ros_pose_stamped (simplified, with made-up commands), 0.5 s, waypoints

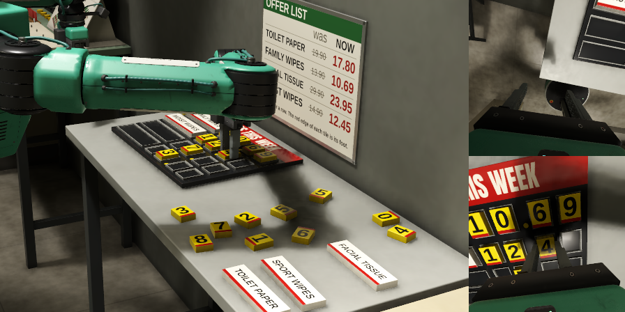R 603 -238 33, 0 0 -100, -25 -97 0, 33. L 489 221 152, -1 -1 -100, -27 -96 1, 80. Base. Camera -606 -1459 695, 66 66 -37, 71 -70 2
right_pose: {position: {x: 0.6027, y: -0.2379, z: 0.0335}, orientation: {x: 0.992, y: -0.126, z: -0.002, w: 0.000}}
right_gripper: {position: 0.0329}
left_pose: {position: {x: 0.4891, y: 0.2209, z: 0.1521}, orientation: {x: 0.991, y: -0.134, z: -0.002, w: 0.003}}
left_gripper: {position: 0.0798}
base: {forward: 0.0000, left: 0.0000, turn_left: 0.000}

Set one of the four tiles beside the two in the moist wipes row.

right_pose: {position: {x: 0.6030, y: -0.2378, z: 0.0329}, orientation: {x: 0.992, y: -0.126, z: -0.003, w: 0.001}}
right_gripper: {position: 0.0479}
left_pose: {position: {x: 0.4891, y: 0.2211, z: 0.1520}, orientation: {x: 0.991, y: -0.134, z: -0.002, w: 0.003}}
